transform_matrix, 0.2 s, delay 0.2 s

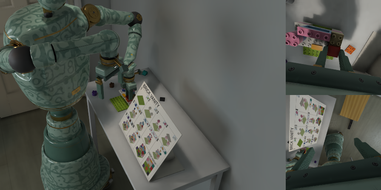R 465 -103 511, 0 0 -100, 0 -100 0, 110. L 242 311 84, 0 1 -100, 89 -47 0, 31. Base. Camera 1122 -869 1302, -43 64 -63, 83 56 2
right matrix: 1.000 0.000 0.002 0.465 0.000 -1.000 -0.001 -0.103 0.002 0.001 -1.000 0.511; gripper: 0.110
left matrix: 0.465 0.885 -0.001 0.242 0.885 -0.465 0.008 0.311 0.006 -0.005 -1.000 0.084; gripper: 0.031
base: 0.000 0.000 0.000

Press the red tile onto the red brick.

right matrix: 1.000 0.000 0.002 0.465 0.000 -1.000 -0.001 -0.103 0.002 0.001 -1.000 0.512
left matrix: 0.465 0.885 -0.002 0.242 0.885 -0.465 0.008 0.312 0.006 -0.005 -1.000 0.084; gripper: 0.041
